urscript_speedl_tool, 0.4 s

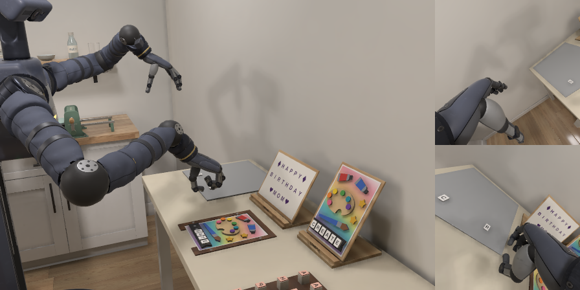R -45 466 1064, 0 100 0, 94 0 34, 10, tips 18 29 107, 17 65 108, 7 43 74, -10 40 66, -21 39 59. L -208 215 1455, 0 100 0, -95 0 -30, 96, tips 15 12 123, 21 -106 124, 4 -106 125, -13 -107 122, -28 -104 102. Camera 495, -1 29 96, 100 4 0

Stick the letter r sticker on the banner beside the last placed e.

speedl(in_tool([0.142, 0.078, 0.028, -0.01, -0.01, -0.02]), a=5) # right
rq_move(227) # right
set_thumb([0.000, 0.000, 0.000]) # right
set_index([0.000, 0.000, 0.000]) # right
set_middle([0.000, 0.000, 0.000]) # right
set_ring([0.000, 0.000, 0.000]) # right
set_little([0.000, 0.000, 0.000]) # right
speedl(in_tool([0.000, 0.000, 0.000, 0.00, 0.00, 0.00]), a=5) # left
rq_move(0) # left
set_thumb([0.000, 0.000, 0.000]) # left
set_index([0.000, 0.000, 0.000]) # left
set_middle([0.000, 0.000, 0.000]) # left
set_ring([0.000, 0.000, 0.000]) # left
set_little([0.000, 0.000, 0.000]) # left
